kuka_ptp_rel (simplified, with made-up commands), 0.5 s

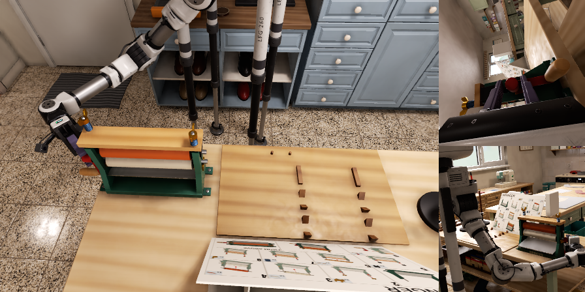R joints 88 42 -76 84 130 -75 5, 732 -143 105, 44 90 0, 0 1 -100, 36. Torso joints 662. Base. Camera 979 362 707, -55 -24 -80, -38 93 -2

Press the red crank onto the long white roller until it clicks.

PTP_REL {A1 1.40, A2 0.49, A3 1.03, A4 -1.42, A5 0.49, A6 -2.54, A7 -0.31}
GRIP(40.4)
